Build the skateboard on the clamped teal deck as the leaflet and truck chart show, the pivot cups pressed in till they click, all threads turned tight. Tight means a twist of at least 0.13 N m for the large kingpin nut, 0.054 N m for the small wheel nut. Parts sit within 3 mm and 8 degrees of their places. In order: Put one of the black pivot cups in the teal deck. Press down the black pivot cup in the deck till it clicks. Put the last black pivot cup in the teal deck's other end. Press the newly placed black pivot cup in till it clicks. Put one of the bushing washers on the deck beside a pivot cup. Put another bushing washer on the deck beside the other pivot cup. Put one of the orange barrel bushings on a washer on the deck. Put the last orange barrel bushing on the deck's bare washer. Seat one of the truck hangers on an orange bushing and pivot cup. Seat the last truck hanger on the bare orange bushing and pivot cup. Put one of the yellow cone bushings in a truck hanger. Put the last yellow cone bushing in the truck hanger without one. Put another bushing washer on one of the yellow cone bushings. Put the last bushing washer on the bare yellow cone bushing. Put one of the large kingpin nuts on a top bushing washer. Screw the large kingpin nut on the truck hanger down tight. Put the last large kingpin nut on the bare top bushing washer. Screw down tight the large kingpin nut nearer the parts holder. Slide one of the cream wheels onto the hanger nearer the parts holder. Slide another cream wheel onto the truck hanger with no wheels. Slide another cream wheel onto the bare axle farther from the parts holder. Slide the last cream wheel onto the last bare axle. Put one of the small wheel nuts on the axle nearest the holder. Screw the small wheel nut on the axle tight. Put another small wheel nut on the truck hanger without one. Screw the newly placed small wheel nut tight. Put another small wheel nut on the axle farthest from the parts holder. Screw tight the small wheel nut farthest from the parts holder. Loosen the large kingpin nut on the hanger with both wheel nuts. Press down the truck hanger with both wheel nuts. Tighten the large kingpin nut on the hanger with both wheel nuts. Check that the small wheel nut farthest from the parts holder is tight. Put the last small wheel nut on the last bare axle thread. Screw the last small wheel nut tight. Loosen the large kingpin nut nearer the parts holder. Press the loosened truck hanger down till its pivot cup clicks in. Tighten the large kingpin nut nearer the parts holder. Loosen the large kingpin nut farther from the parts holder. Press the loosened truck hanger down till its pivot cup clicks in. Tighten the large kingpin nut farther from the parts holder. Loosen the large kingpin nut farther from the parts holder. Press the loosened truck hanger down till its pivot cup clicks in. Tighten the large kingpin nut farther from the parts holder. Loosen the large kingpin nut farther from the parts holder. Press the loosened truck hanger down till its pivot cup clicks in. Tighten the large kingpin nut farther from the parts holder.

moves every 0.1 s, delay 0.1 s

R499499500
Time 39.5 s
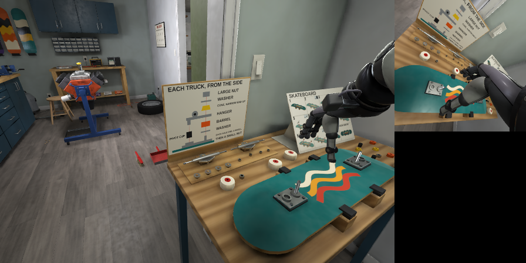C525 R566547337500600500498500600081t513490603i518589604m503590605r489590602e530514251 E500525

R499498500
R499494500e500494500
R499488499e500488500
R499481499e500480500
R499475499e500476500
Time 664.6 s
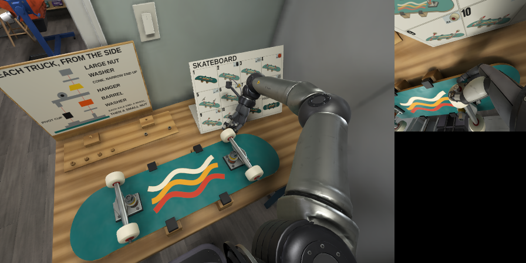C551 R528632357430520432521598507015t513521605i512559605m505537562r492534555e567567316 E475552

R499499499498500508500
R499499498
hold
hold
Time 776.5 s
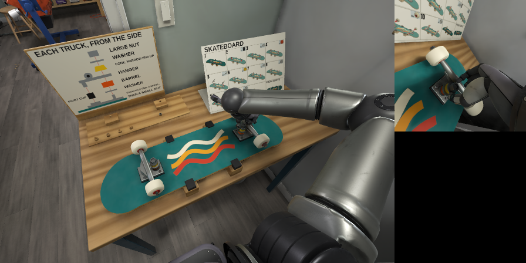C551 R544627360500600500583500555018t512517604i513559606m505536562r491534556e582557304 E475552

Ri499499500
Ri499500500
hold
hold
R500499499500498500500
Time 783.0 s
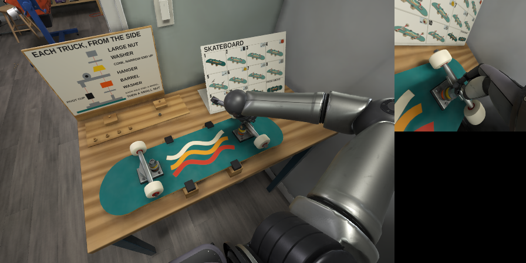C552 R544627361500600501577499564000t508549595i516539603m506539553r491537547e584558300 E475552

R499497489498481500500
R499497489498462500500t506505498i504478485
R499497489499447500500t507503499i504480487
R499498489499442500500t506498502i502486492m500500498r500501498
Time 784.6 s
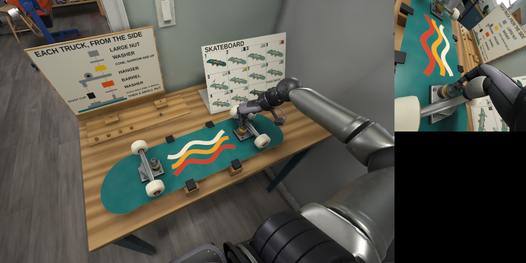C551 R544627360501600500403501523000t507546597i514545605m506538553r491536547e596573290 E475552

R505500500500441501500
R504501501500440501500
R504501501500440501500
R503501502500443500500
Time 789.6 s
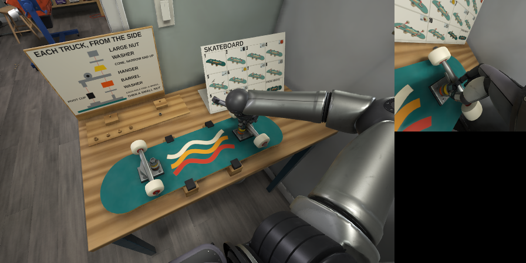C551 R545627361500600499570501571008t513523604i513549605m505537562r491534555e586559300 E475552

R497499500501439500500t500516495i503484493m500500497e529582450
R498499499501439500500i503483493m500500497r500500498
R499499499501440500500t501514496r500500498
R499499499501440500500i503484494m500500497r500500498
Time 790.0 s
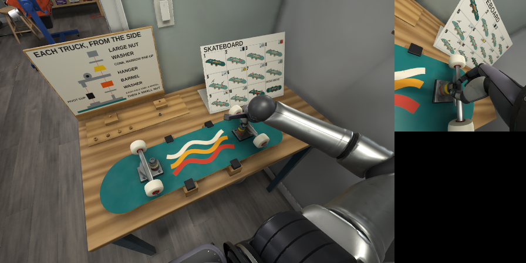C551 R544627361500600499508501600005t513526604i513550605m505537559r491534552e597583285 E475552

R499499498501440500500
R500499498501440500500m500500497r500501498e500498501
R499499498500439501500
R499500498499439501500
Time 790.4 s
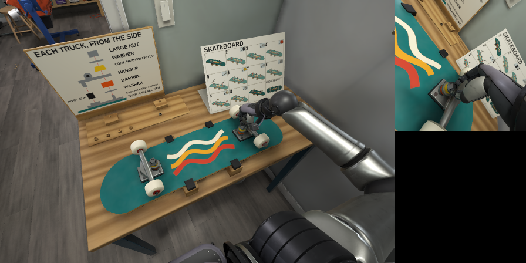C551 R544627361501600500443500582005t513527604i514551606m505537556r491534550e598588280 E475552

R499500498499439501500t501512496i502482493m500501498r500501498
R501499498499440500500e481433542
R502499498500440500500
R501499499500440500500
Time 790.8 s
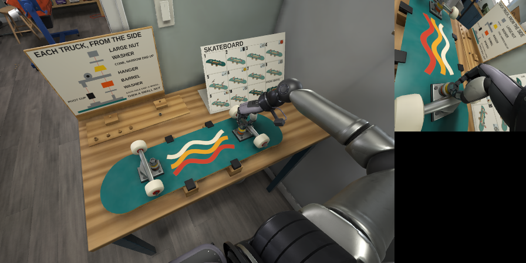C551 R544627361501600500403500526005t512527604i513551606m505538553r491536548e595574290 E475552

R500499499499439501500
R500499499499439501500
R499499499499439501500
R499499498499443500500
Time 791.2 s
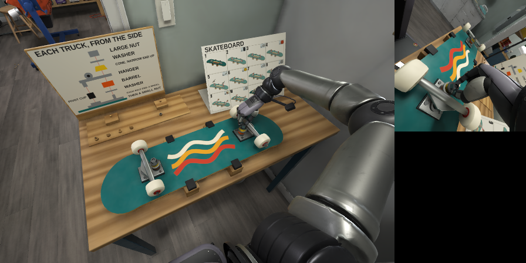C551 R545627361500600501409501458005t512528603i513552606m505538553r491536547e582559305 E475552

R500499498499459500500
R500499498499477500500
hold
hold
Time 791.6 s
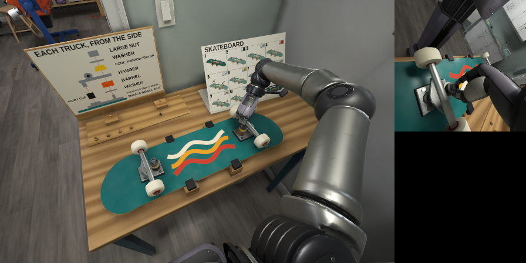C551 R545627360499600500442500419005t512527603i513552606m505538553r491536547e570559313 E475552

Rt503511497i504480492
hold
R501499499500499499500t502506499i501490497
R501500499500498499500t501500500i495500500
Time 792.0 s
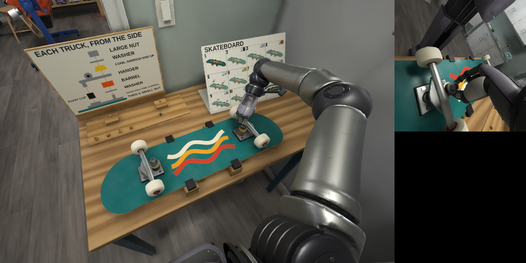C551 R544627360499600500444499417004t510527604i519550606m505538553r491536547e570559314 E475552

R501499499500508499500t502498500i494504500
R500499500500529499500t502497500i497503500
R499498500499549500500t502496500i499504500
R499498500500561500500t501494500i498506499m500499502r500499502
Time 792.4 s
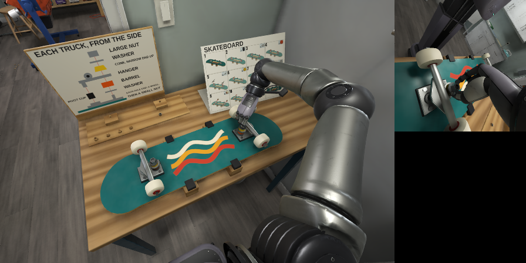C551 R545627361500600500437500422008t510525604i514554606m505538553r491536547e571559313 E475552

R500498499500565500500t501497501m500499505r500499504
R500499498500566500500t501498500i499503498m500498506r500498505e553527450
R498499498500564501500i500500499m500499506r500499505
R494500499500562502500t501499500i500499500m500500502r500499504e538570451
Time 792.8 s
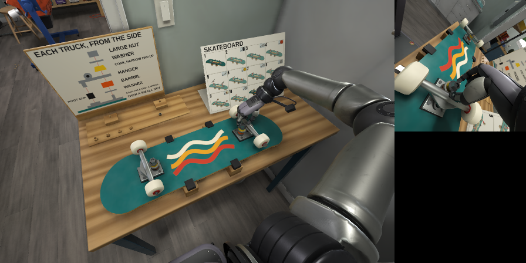C551 R545627361502600500402502483015t512521604i512560605m505536557r491535551e587561300 E475552

R493499501501561502500m500501503r500500503e524569457
R497498502501563501500m500500502
R501497501501565500500m500500502r500500501
R502497500501566500500m500500502
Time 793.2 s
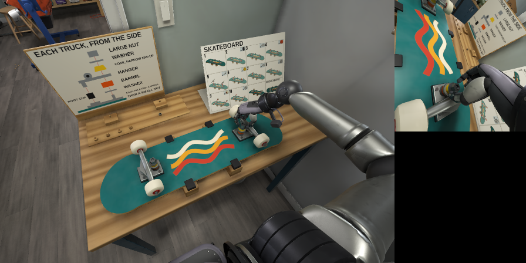C551 R544627360501600499414501551016t512520604i512560605m506536561r491534555e597582285 E475552

R501498500501566500500
R500498501501566500500
R499499501501566500500
R499499501502567500500
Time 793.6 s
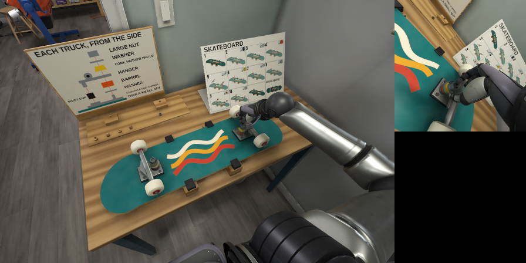C551 R544627360501600498472502596016t512520604i512559605m506536562r491534555e599585281 E475552

R499499501502567500500
R500498501502567500500e467432550
R501498501501566500500
R501498500501566499500
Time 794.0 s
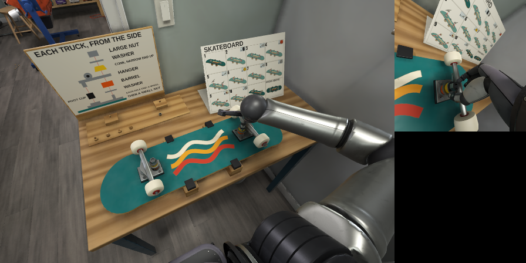C551 R544627360500600499545501589016t512520604i512559605m506536563r491534555e593569294 E475552

R500499499501566499500
R498499499501566499500
R498499499500558500500e461492527
R497499499500538500500
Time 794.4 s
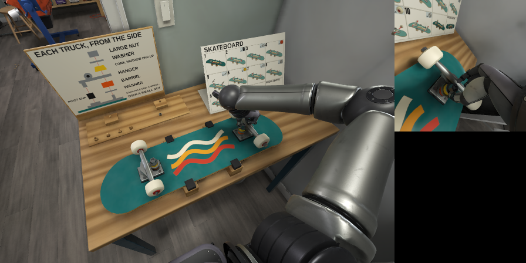C551 R545627360500600500594500533016t512520604i512559605m506536563r491534555e576554308 E475552

R498499499500519500500
hold
hold
hold
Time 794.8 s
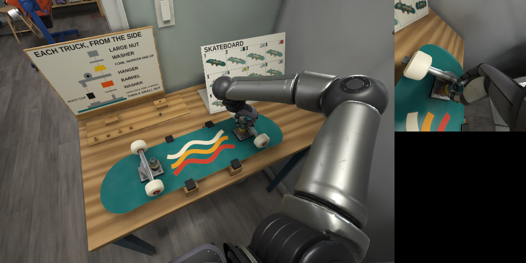C551 R545626360500600500600500500016t512520604i512559605m506536563r491534555e570553312 E475552

R500499499500499500500t500502500i500498500
R500500498500498500500t500504500i500495500
R500500498500498500500
R500500498500498500500t500504500i500495500
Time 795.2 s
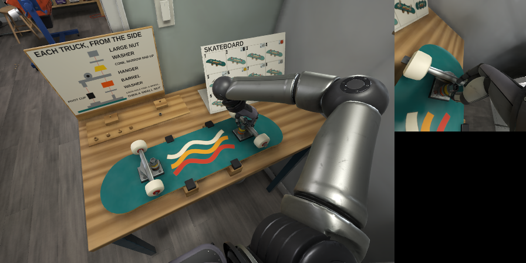C551 R545627360500600500600500501012t512522604i512557605m506536563r491534555e570553312 E475552

R499499499500498500500t500504500i501495500
R499499499500495500500t500499500i501495500
R500499499500482500500i501495500
R500499499500467500500t500501500i500498500
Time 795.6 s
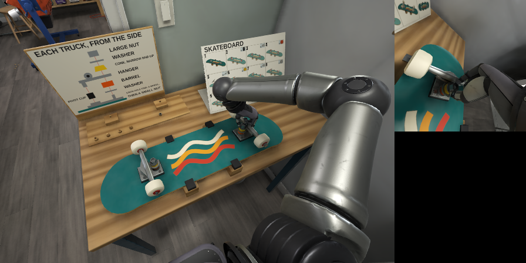C551 R545627360500600500600500505008t513523604i513552606m506536563r491534555e571553311 E475552

R500499499500454500500t501508499i501494498m500500499e531508479
R499499499501450500500t501515496i502489495m500500497r500500498
R499499499501462500500t501518494i503484493
Rm500500497r500500497
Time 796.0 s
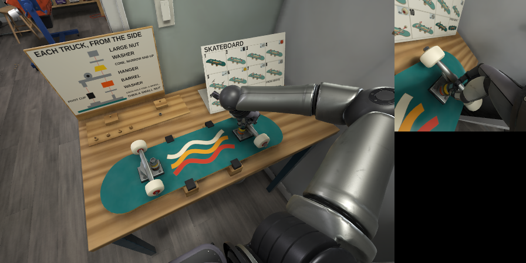C551 R545627360500600500586500552006t513525604i514550605m506536561r491534554e579555306 E475552

R499499499500492499500i502484494m500500497
Rr500500498
Rm500500497r500500498
Rr500500498
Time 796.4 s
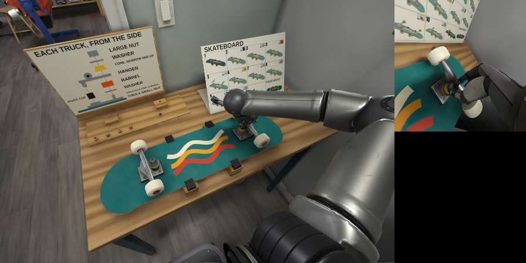C551 R545627360501600500579500562005t513526604i513550605m506536558r491534552e583557303 E475552

Rt500508498i501492497m500500499r500500499
Rt500501500i500501500m500500501r500500501
Rt500499500i500502500
Rt500497500i500503500
Rt500496500i500503500
Rt500495500i500506500m500500502r500500501
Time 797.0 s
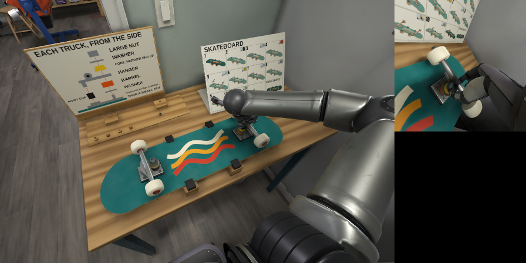C551 R545627360501600500579500562009t513523604i513553605m506537557r491534551e583557303 E475552

R499499500t500497500r500500503
Rt500499500
Rm500500502r500500503
Rm500500503
R499489499
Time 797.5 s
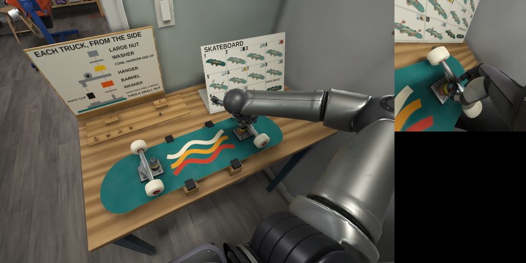C551 R545626360501600500579500562015t513520604i513558605m506536560r491534554e583557303 E475552

R499470499
R499463499
R500471499
hold
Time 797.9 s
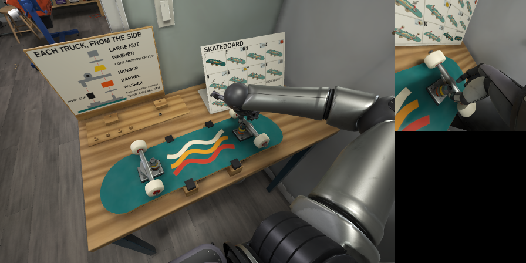C551 R545620360500600500579500562015t513520604i513558605m506536562r491534555e584556301 E475552

hold
R499499500500500500500
hold
hold
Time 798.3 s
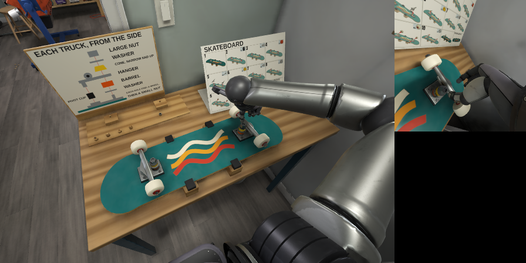C551 R545616360500600500579500562015t513520604i513558605m506536562r491534555e585555301 E475552

hold
Rt500499500i500502500m499500501
Rt500493502i500509502m499501510
Rt499482501i502519501m498511528
Rt500474500i505526500m498535540
Rt500476497i504522497m500546533
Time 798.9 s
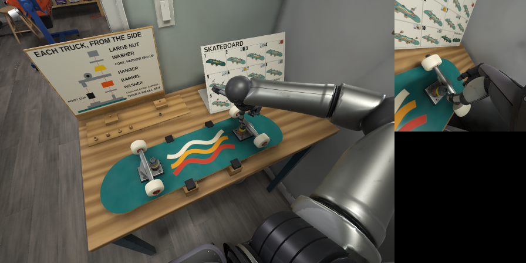C551 R545616360500600500579500562033t512510606i514571607m504540580r491534555e585555301 E475552

Ri505513498m501543516
Rt500493498i503506499m502525503
Rm501512500
hold
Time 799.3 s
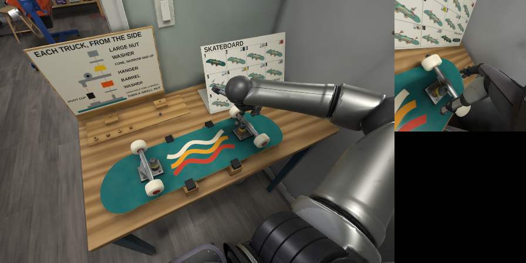C551 R545616360500600500579500562081t513490603i519589604m505587605r491534555e585555301 E475552

R507502504500499500500t500512501i500493501m500490500
R520508512500497500500t500511501i500488500
R528513518500496500500t500513500i500489500m500489499
R526515517t500511500m500489500
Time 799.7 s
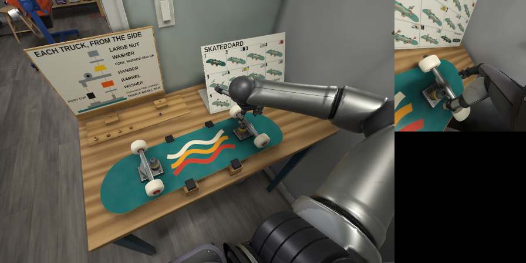C551 R548618363500600500578500563067t513499605i519579607m505579606r491534555e586556300 E475552

R517512511500498500500t500513500i501492499m500488500
R508507505t500513500i500488500m500488500
Rt500512500i500488500m500488500
Rt500503500i500490500m500495500
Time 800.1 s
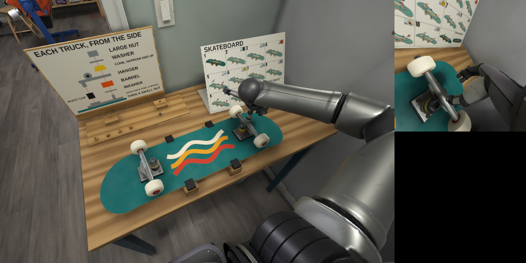C551 R554622366500600499576500565041t513513604i520567605m505566605r491534555e588560298 E475552

Rt500502500i500495500m500495500
Rt500498500i500499500m500499500
Rt501509498i500496499m500494498r500500499
Rt500502500i500499500m500499500r501500500
R499503500t501510498i500494499m500495498r500500499
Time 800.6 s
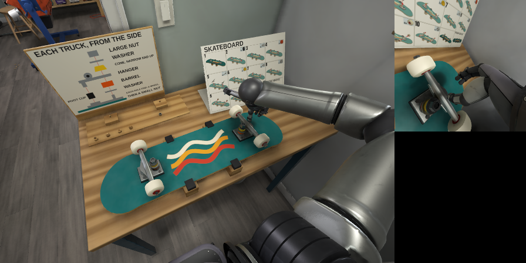C551 R554622367500600500576500565031t513517604i520561605m505560605r491534555e588560298 E475552

R498509500t501519495i499489498m500490497r500500498
R498513500t500498501i500501501m500501501r500500501e499505503
R498513500t499493502i500504501r500500501e500506502
R499512500e499503502
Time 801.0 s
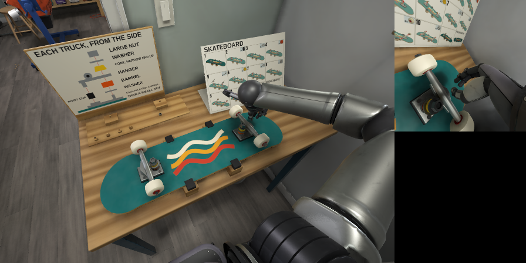C551 R554624367500600500576500565009t514531602i519552604m505553603r492534554e587560299 E475552

R499510499
R499509499
R500511498
R500513499
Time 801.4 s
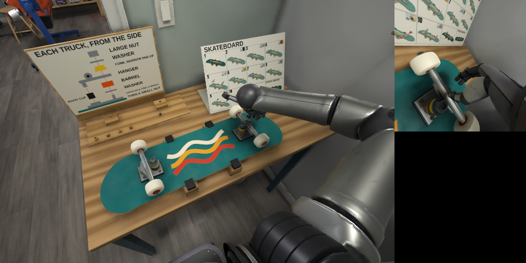C551 R554627367500600500576500565026t512521604i520559605m505559606r492534555e587561300 E475552

Rt501496501
hold
Rt501494501
hold
Rt502493502
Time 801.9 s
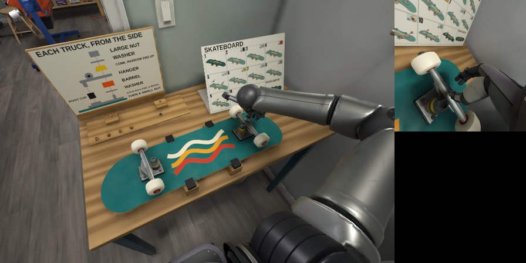C551 R554627368499600500576500565025t512522603i520559605m505559606r492534555e587561301 E475552

R501509500t502493502
R501492499t502493502
R501476499t502492502
R500473500
R498479499501499499500t500501500
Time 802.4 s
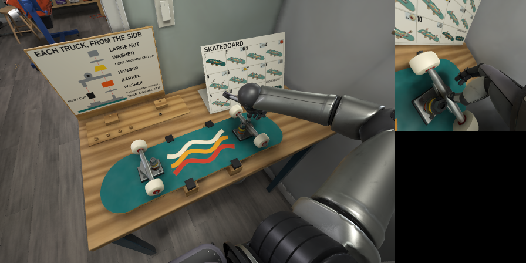C551 R554625367499600499576501565030t514516605i520559605m505559606r492534555e588561299 E475552

R498491498t499504500
R499497499t499504499
Rt499503499
hold
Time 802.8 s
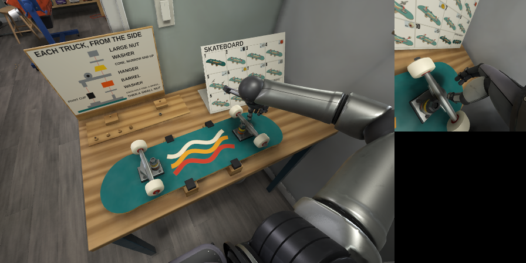C551 R554620367500600500576500565029t513518605i520559605m505559606r492534555e588560298 E475552

Rt499500500i500502500m500500499
Rt500493501i499509501m500493495
Rt500483501i497520501m499481481
Rt500475499i496525499m500478466
Rt500476498i495521497m502484466
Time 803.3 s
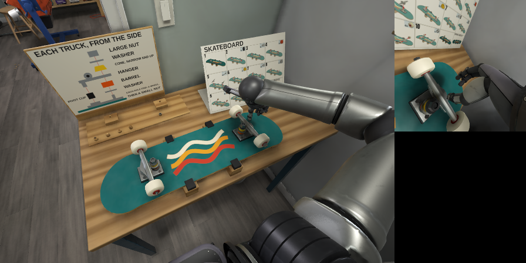C551 R554620367500600500576500565034t513513605i519568607m504551600r492534555e588560298 E475552

Ri495512497
Rm500500489
Rm500501495
hold
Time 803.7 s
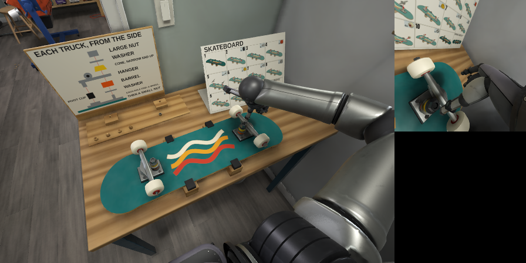C551 R554620367500600500576500565060t512490603i513589604m506536566r492534555e588560298 E475552

hold
R497499498500487500500t500509501i500490501
R494499496500474500500t500516501i500484501
R492499495500463500500t500515501i500485501
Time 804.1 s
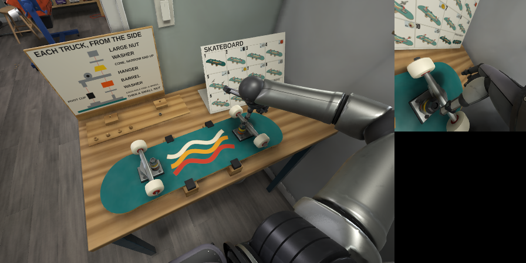C551 R554620367500600500574500567059t513491604i512587604m505537563r492534555e589561297 E475552

R492499494500460500500t500512500i500487500
R491499494501459500500t500513500i500487500
R491499495501458500500t500513500i500487500
R491499495501458500500t500512500i500495500
